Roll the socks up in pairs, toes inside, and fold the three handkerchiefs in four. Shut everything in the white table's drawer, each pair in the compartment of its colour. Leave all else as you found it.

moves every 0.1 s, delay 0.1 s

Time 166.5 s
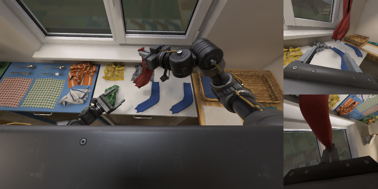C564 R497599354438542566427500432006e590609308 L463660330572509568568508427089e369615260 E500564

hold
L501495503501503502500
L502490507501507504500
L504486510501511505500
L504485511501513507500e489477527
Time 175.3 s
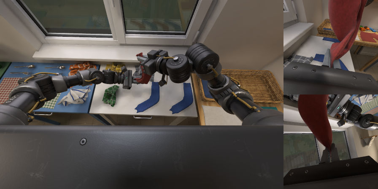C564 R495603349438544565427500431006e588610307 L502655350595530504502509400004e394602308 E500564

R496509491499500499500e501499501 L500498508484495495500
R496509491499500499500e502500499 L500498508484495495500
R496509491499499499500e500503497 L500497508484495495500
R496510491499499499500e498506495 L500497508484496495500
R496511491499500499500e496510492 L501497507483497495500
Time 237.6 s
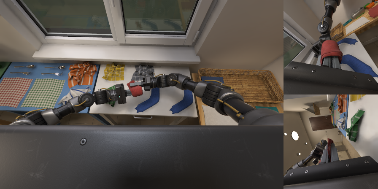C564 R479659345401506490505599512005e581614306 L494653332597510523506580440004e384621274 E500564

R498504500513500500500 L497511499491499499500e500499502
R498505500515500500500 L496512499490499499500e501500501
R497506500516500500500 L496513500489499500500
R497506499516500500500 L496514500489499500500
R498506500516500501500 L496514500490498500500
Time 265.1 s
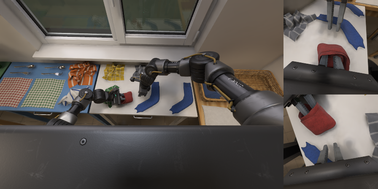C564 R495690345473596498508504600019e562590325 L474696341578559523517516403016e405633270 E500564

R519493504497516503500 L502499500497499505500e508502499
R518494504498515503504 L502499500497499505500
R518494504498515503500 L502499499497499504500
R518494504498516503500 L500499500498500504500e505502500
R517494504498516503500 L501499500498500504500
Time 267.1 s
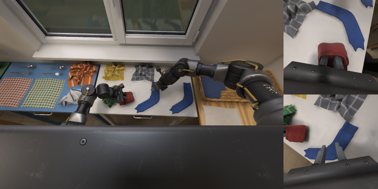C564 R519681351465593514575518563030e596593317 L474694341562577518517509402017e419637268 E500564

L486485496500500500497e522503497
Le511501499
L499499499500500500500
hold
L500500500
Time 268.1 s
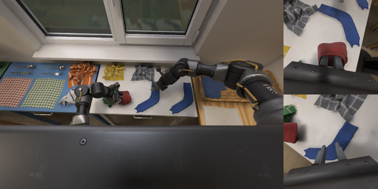C564 R519681351465593514575518563030e596593318 L469688339562577519518510402013e426638266 E500564

L500499500500500500497
hold
L500500500500500500497
hold
L500500500500500500497
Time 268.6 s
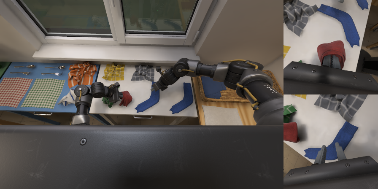C564 R519681351465593514575518563030e596593318 L469688339562577519518510402004e426638267 E500564

hold
hold
L500500499500500500506
hold
L500500500
hold
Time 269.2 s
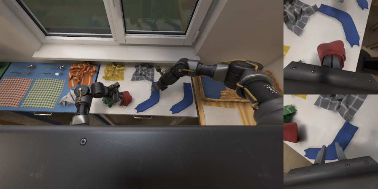C564 R519681351465593514575518563030e596593318 L469688339562577519518510402003e426638266 E500564

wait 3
R502498499498504503500 L501498500501501498500
R503496499496507506504 L501497501503501495500e493500498
R505495498495511509500 L502496502505502492500e487500497
R506494498495513511506 L503495502506503491500e485499497
R506494497494514512500 L504493502506502490500e484498498
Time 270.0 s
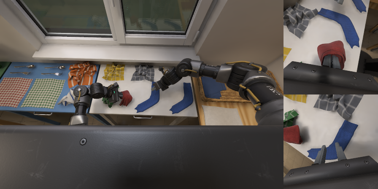C564 R520680350461591513578525557030e600593315 L470687340565573520517511402003e424638266 E500564

R506493498493514511500 L504492502506502490500e484498498
R506493496493514511500 L504493501506503490500e485498499
R505493497494514512505 L504493501506503490500e486498500
R504494496493513512500 L504492501506502490500e487498499
R503493495492512512500 L504491500507503490500e488498499
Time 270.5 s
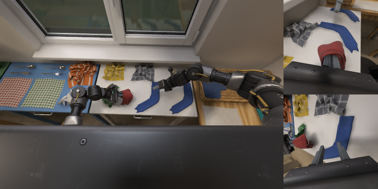C564 R524676349445582516582549529041e611597306 L472683341579556524515520403003e416637265 E500564

R504493494491511511500 L505490500509503490500e493499499
R504493493489510511504 L505490500510503491500
R503492492488510512500 L506489500510503491500
R503492491488510512500 L506488500510503491500
R502493491489510512500 L507488500510503491500e497498503
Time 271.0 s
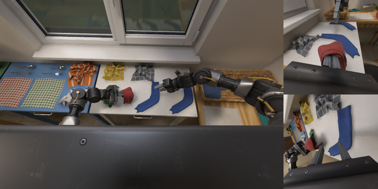C564 R526673346432572514573569501045e617599299 L475678341589537527514533407003e413636265 E500564

R502493491488510512505 L507487499511503491500e493497504
R502494492488509512500 L507487499511503491500e491497505
R501496492488509511503 L507487499511503491500e492497506
R501497493488508510500 L507487499513503494500
R500497494488506509504 L508487499517502497500
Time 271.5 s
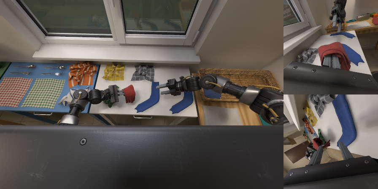C564 R527669341420559513555579473053e622602291 L479671341595517527516548414003e410635267 E500564

R500498494487504508500 L508487498519502499500
R500498494487503508503 L509486498519502500500
R500498494487503509500 L509485498519501500500
R499498494487504509504 L510485498519501500500
R500498494487504508500 L510485497519501500500
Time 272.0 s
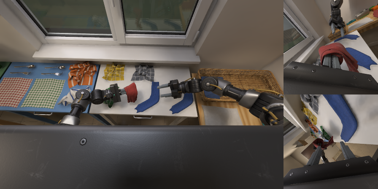C564 R527668338413550508540578452060e622605288 L483665340596506527514571431003e410636265 E500564

R500498494486504508503 L510485497519502500500
R500497496487503508500 L510485497519502500500
R499498496487503508504 L509485497519502500500
R499498496487503508500 L509485497519501500500
R499499496486503507500 L509485497519501500500
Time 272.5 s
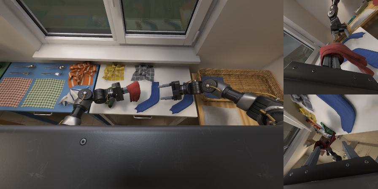C564 R527667335407537504525569431071e620608286 L488657339597497525513591460003e411636265 E500564

R499499496486502505500 L508486496519500501500
R499499495486500504504 L508486497519500503500
R500499496487499504500 L508487497519499503500
R499499496487499504500 L508487498519499503500
R499500496486499503500 L508487497519499503500
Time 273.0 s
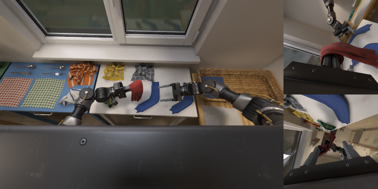C564 R526666333404526498515549414075e618610286 L493648337597492522509600498003e411636264 E500564

R499500497486499503505 L507487497519499503500
R499500497486500503500 L507487496519499503500
R499500496486500504500 L507487497519499503500
R499500496486499504500 L508487497518500504500
R499500497487499503504 L508487497518500504500
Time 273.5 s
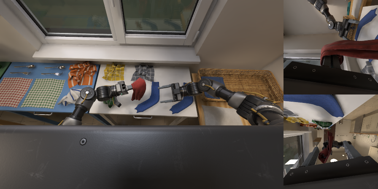C564 R526666331402519491514525404080e614611289 L497641335597490520503594533003e411636263 E500564

R498500497486499503500 L507487497519499503500
R498501497487499504500 L506488497518499503500
R498500498490500503500 L505490497515499502500
R499500499493500502500 L504493498510500501500
R500500499496500501500 L502496499505500501500
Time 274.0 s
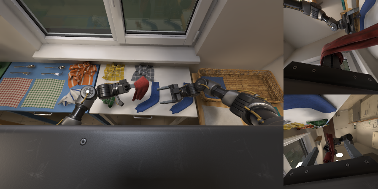C564 R525667330401510486514505401084e608613292 L501635334598490518497581559003e410636263 E500564

hold
hold
hold
hold
hold
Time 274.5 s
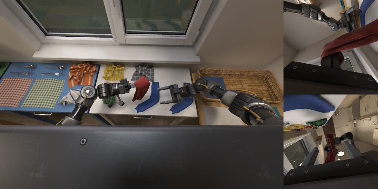C564 R525666329401508486514500401084e608613292 L501634334598489518496576565003e410636264 E500564

hold
hold
hold
hold
hold
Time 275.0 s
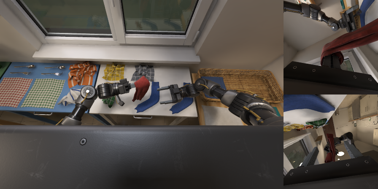C564 R525667329401508486514500401084e608613292 L501634334598489518496576564003e410636264 E500564

hold
hold
hold
hold
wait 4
R493497500500499500500
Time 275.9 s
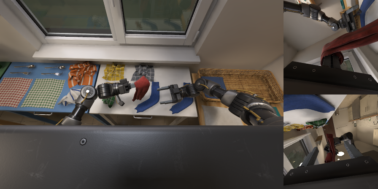C564 R525667329401508486514500401084e608613292 L501634334598489518496576564003e410636264 E500564

R484493500500497500497
R476490500500496500500
R472490500500496500500
R469491500500496501497
R468493500500496501500
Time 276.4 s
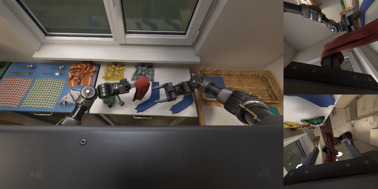C564 R514663329402508480520500402078e604613295 L501634334598489518496576564003e410636264 E500564

R468496499500497500497
R468498498
R468500496500499500497
R469501494
R469501491500500500497
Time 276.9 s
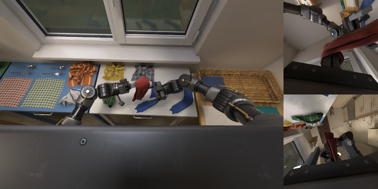C564 R497661328403507476524500403072e593616299 L501634334598489518496576564003e410636264 E500564

R471501490
R477501492500501500497
R484501494
R492500497
hold
